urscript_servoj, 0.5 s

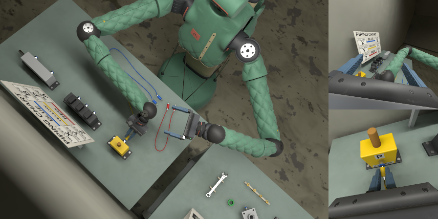R joints 95 25 -99 108 -133 82 92, 828 39 60, 69 -4 -72, -6 -100 0, 14. L joints 58 56 -30 122 -71 42 -16, 695 172 380, 36 -93 -7, -93 -36 -3, 110. Torso joints 578. Camera 1049 239 1634, -28 -9 -95, -63 77 11
servoj([1.6505, 0.4423, -1.7212, 1.8897, -2.3160, 1.4232, 1.6120]) # right
rq_move(224) # right
servoj([1.0141, 0.9738, -0.5299, 2.1242, -1.2423, 0.7275, -0.2879]) # left
rq_move(0) # left
set_torso([0.578])

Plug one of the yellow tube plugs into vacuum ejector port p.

servoj([1.6463, 0.4383, -1.7201, 1.8600, -2.3195, 1.4069, 1.5944]) # right
rq_move(255) # right
servoj([1.0136, 0.9722, -0.5306, 2.1214, -1.2418, 0.7284, -0.2900]) # left
